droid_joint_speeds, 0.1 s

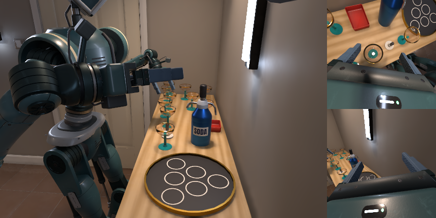R joints -7 59 45 108 -54 66 -59, 418 -396 481, 68 73 -7, 71 -64 28, 110. L joints -37 40 47 141 -103 85 -17, 291 347 224, 46 -32 -83, -50 -86 5, 110. Torso joints 483. Base. Camera 517 -821 588, -19 91 -37, 98 20 -1

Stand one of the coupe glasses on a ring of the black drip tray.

[0.00, 0.00, 0.00, 0.00, 0.00, 0.00, 0.00, 0.00, -0.29, -0.29, -0.30, -0.08, -0.74, -0.20, -0.07, 0.00, 0.000, 0.000, 0.000, 0.00]
